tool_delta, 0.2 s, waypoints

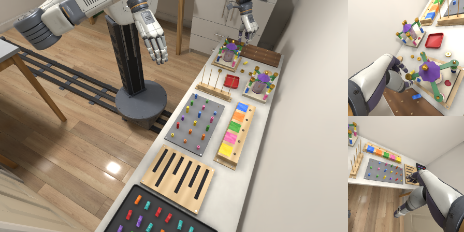R -54 428 601, 0 100 0, 61 0 -79, 96, tips 15 -12 123, 21 106 124, 4 106 125, -13 107 122, -28 104 102. L 405 595 942, 0 100 1, -50 -1 86, 14, tips 16 -26 125, 15 -68 125, 6 -43 73, -10 -39 65, -21 -39 59. Base. Camera 1517, 3 81 58, 100 -4 0

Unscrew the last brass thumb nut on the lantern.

R500500500 L499500500500500537501t500500500i500500500m500500500r500499500l500500500 B500500500
